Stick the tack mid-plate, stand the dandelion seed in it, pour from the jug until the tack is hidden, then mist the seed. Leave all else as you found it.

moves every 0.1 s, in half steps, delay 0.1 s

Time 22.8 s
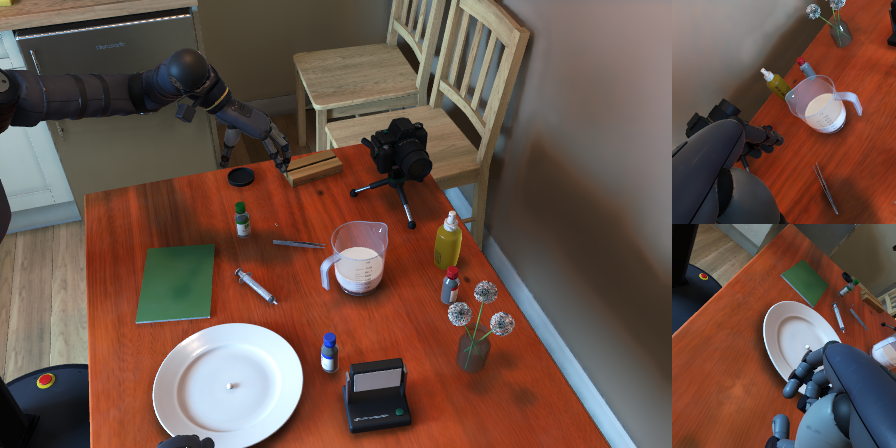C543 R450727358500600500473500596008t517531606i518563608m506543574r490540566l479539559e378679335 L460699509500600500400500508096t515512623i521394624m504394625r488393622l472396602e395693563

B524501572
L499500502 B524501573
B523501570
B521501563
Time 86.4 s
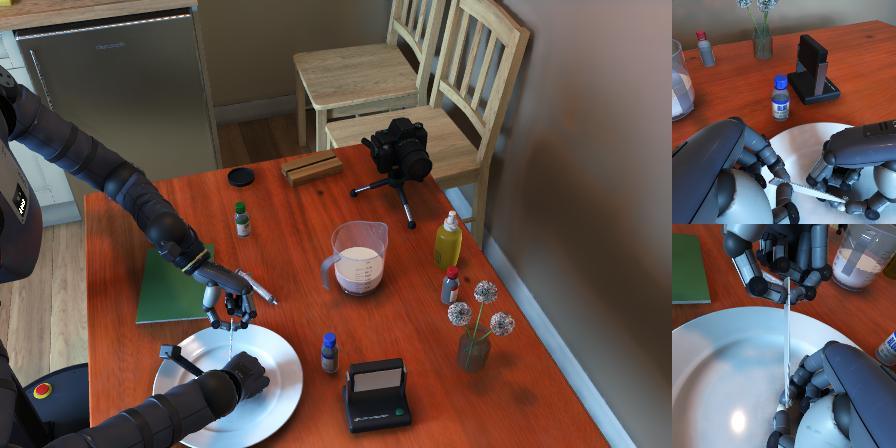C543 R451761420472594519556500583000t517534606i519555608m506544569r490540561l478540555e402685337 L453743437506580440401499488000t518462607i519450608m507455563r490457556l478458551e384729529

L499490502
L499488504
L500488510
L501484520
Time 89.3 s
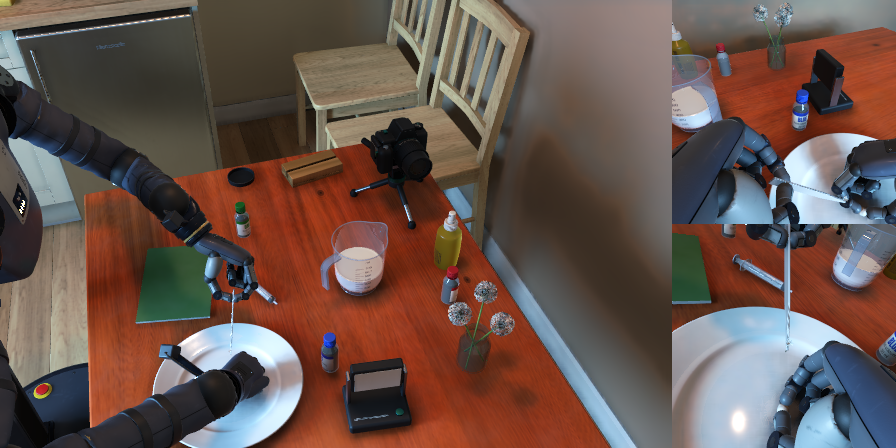C543 R451761420472594519556500583000t517534606i519555608m506544569r490540561l478540555e402685337 L453734447506580440401499488000t518462607i519450608m507455563r490457556l478458551e385726537

Rt500497500i500503500
Rt499495500i499505500
Rt500496500i499508500m500500501r500500501l500500501
Rt500498500i499508500m500500502r500500502l500500502
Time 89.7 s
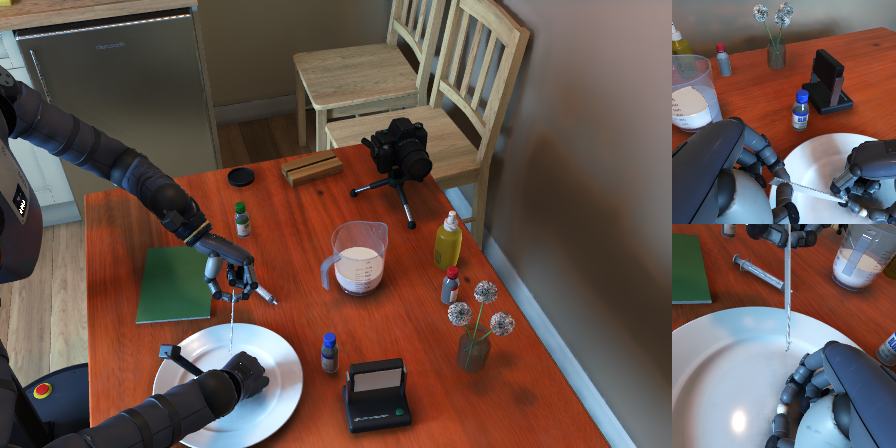C543 R451761420472594519556500583006t517530606i518559608m506544569r490540561l478540555e402685337 L453734447506580440401499488000t518462607i519450608m507455563r490457556l478458551e385726537

Rm500499503
Rt500501500i499504499m500499503r500500502
Ri500501499m500500504r500500503l501500503
Rt500502499i500497499m500500502l501500502
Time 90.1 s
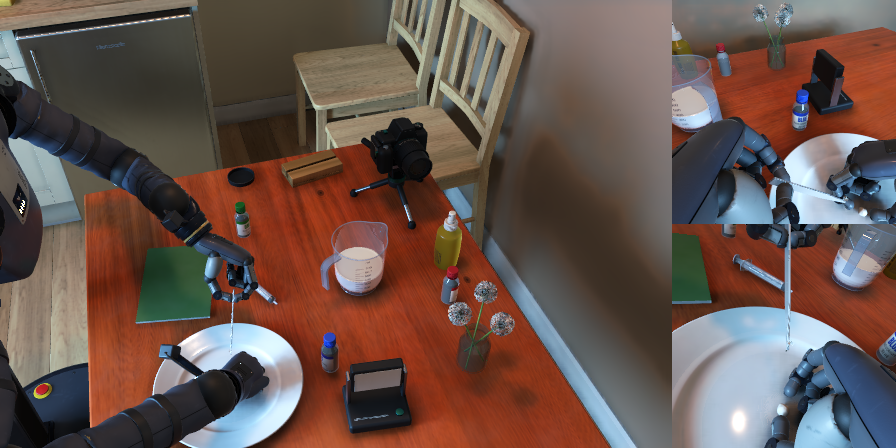C543 R451761420472594519556500583010t517530606i517566608m506543572r490540563l478540557e402685337 L453734447506580440401499488000t518462607i519450608m507455563r490457556l478458551e385726537

Rt500505498i501493498m500501498r500500499l501500499
Rt501508497i502491497m500500497r500500497
R500498500t501508497i502491497m500500497
R500494500t500497502i499503502m500500502r500500502l500500502
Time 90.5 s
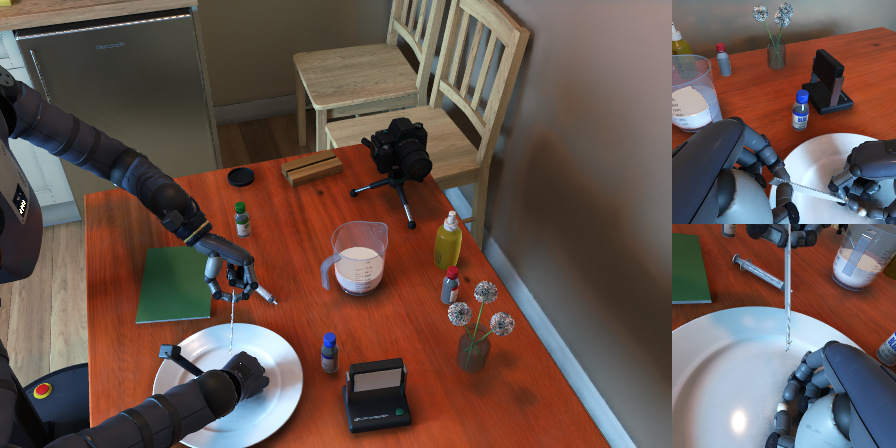C543 R451761420472594519556500583001t518535604i519559605m506543571r491540563l479540557e402685337 L453734447506580440401499488000t518462607i519450608m507455563r490457556l478458551e385726537

R498488499t499494503r500500502l500500502
R498484496i498506503
R496484492t500497501m500500502r499500501l500500501
R490490486
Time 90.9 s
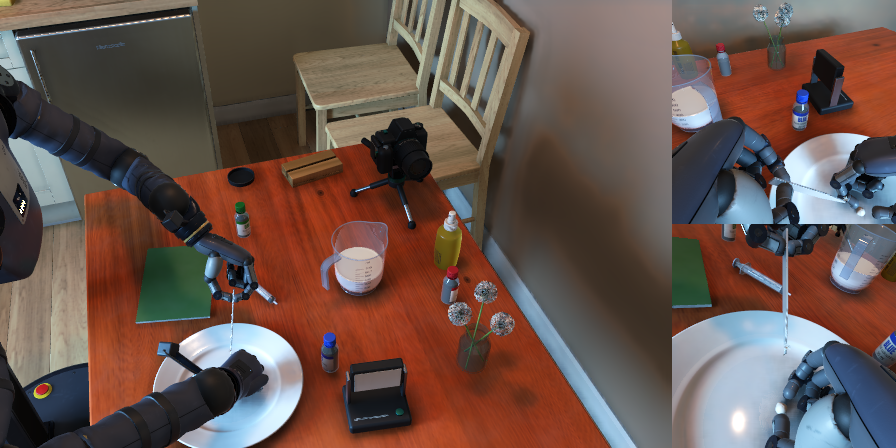C543 R451759419472594519556500583007t517531607i518563608m506544573r491540565l479539559e402684336 L453734447506580440401499488000t518462607i519450608m507455563r490457556l478458551e385726537

R490498483
R492500487r500500501
R496500492
hold
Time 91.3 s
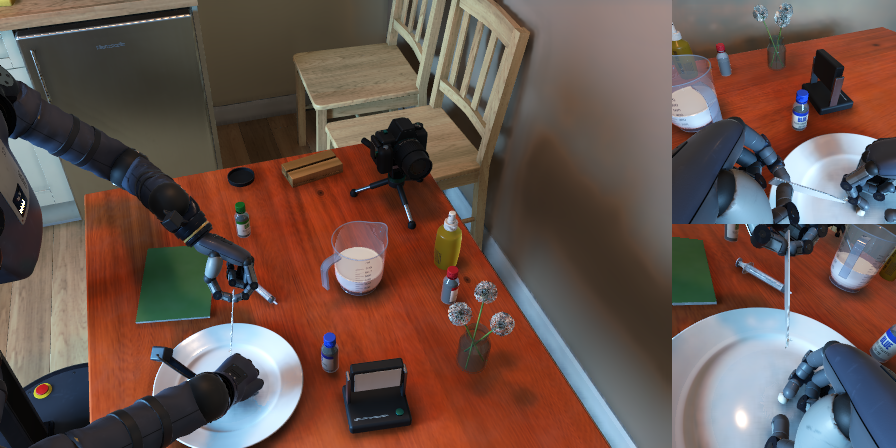C543 R449758416472594519556500583008t518530607i518564608m506543574r490540566l479539560e400681335 L453734447506580440401499488000t518462607i519450608m507455563r490457556l478458551e385726537

R498500499
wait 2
R499500502
R499502504
R499506504
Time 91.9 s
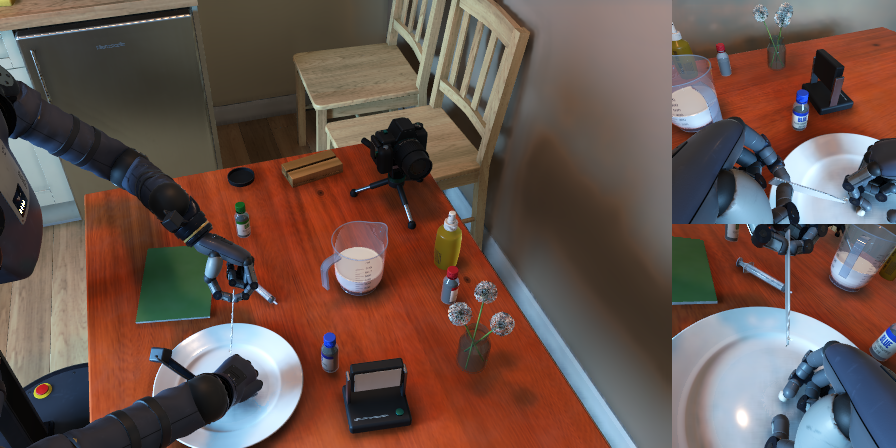C543 R449758416472594519556500583008t518530607i518564608m506543574r490540566l479539560e400680334 L453734447506580440401499488000t518462607i519450608m507455563r490457556l478458551e385726537

R499508504
R499510502
R500508500
R500508500
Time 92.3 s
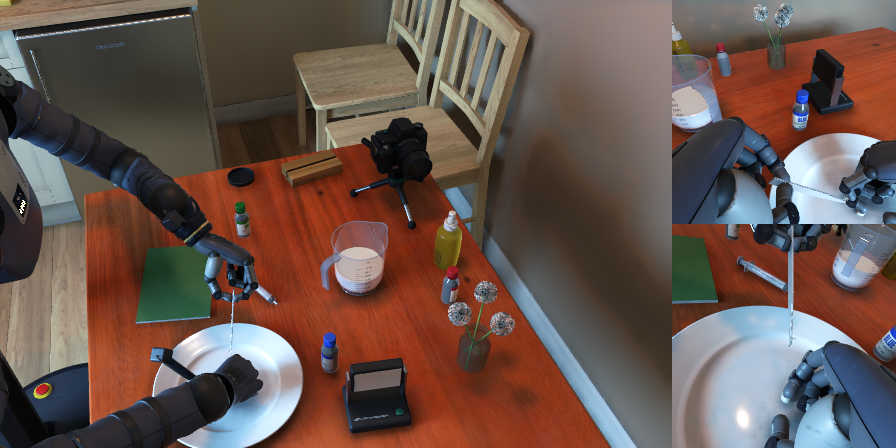C543 R449759417472594519556500583008t518530607i518564608m506543574r490540566l479539560e400682335 L453734447506580440401499488000t518462607i519450608m507455563r490457556l478458551e385726537

hold
hold
Ri500501501
hold
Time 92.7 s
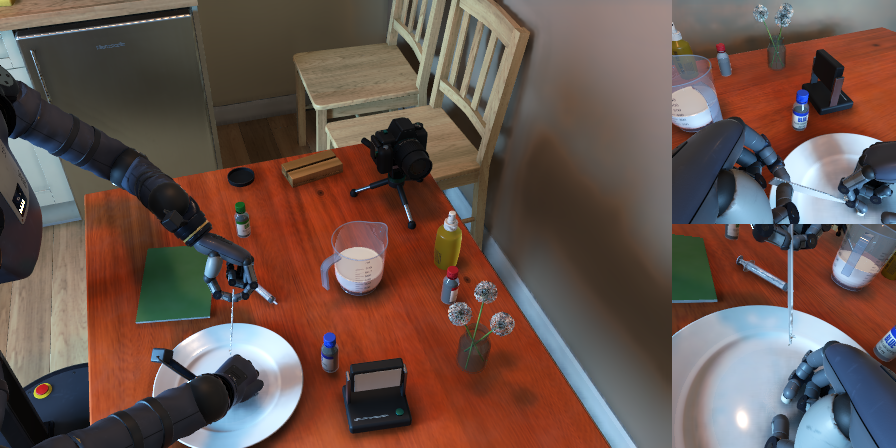C543 R449760417472594519556500583008t518530607i518563607m506543574r490540566l479539560e400682335 L453734447506580440401499488000t518462607i519450608m507455563r490457556l478458551e385726537

hold
R498502499
R498496499i499501502
R498488499i499501502
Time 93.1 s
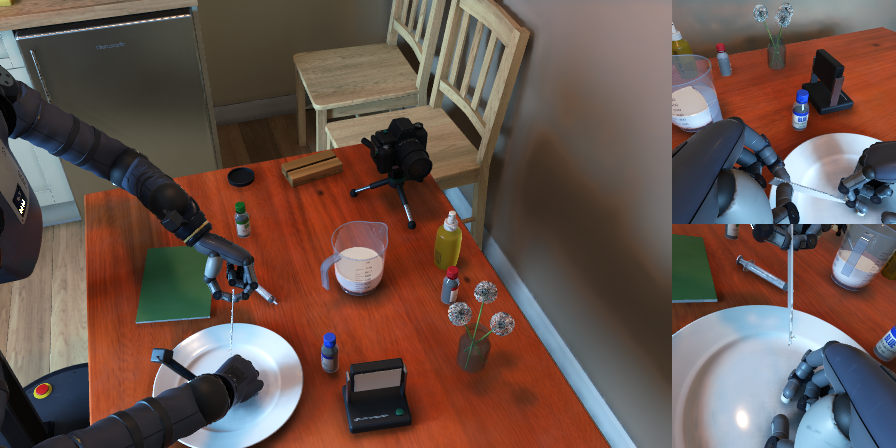C543 R449760417472594519556500583008t518530607i518563607m506543574r490540566l479539560e400682335 L453734447506580440401499488000t518462607i519450608m507455563r490457556l478458551e385726537

R502478497502500501500
R521464487509496501500i500500499
R540454476521492502500 L498500499
R558452474528490502500 L498502492
